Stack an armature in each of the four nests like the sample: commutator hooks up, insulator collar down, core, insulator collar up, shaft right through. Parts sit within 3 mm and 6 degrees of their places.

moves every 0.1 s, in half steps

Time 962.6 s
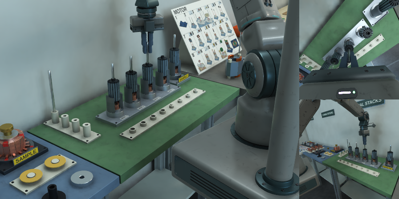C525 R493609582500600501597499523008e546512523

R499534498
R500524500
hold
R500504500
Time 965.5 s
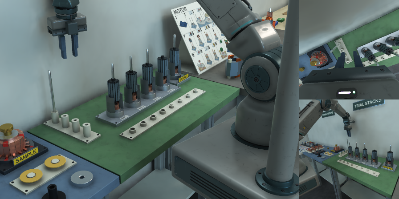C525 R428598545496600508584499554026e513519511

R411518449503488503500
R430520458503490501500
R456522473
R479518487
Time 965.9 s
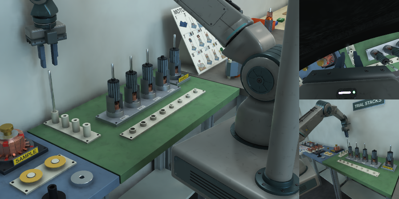C525 R415603538495599509581499558026e501527508

R492508497501498502500
hold
hold
hold
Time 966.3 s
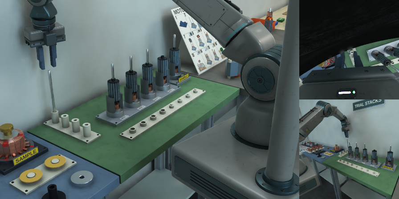C525 R414603537494599510581499559026e501528508

hold
hold
R502512499
R503528501
R501548502
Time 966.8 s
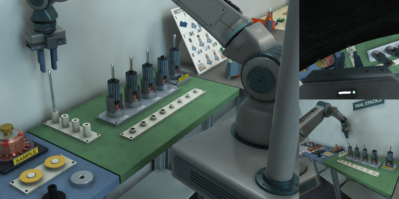C525 R415607537494599510581499559026e501528508

R501556502
R500548500
R499532498
R500516500
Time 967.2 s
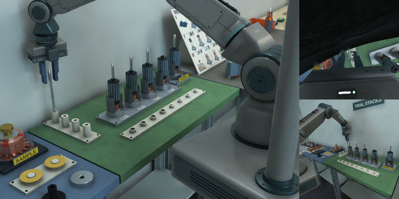C525 R414616537494599509581499559026e499531509

hold
hold
R500498500500500500474
hold
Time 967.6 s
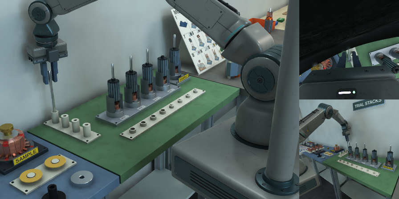C525 R415616538494599510581499559008e499532509

hold
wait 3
R502484499
R500466500
R500438500
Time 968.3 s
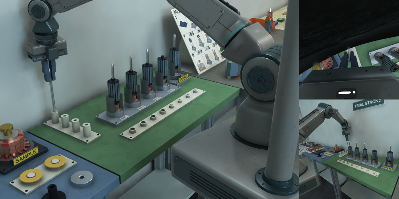C525 R415613538494599510581499559008e499530509

R503422501
R512422508
R527436519e529474507
R553450538e549464518
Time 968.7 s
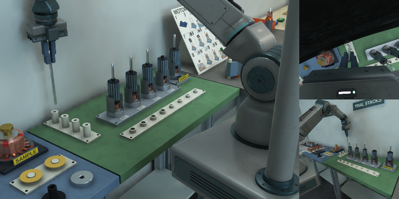C525 R417598539494599510581499559008e503525508

R577456554
R589460562
R593468565
R593472565
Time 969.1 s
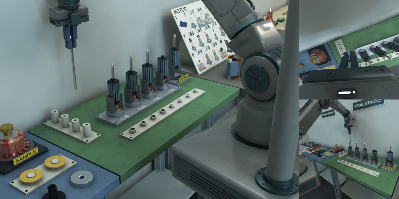C525 R434591551494599509581499559008e517516511

R595472566
R595474566
R593476567
R593478567e560482514
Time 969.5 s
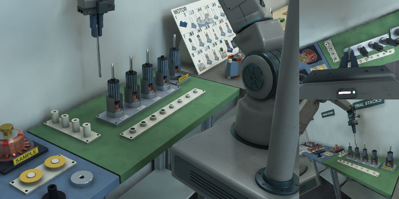C525 R454585564494599509581499559008e530509513

R595478566e560486514
R596478568
R595480566
R593480567
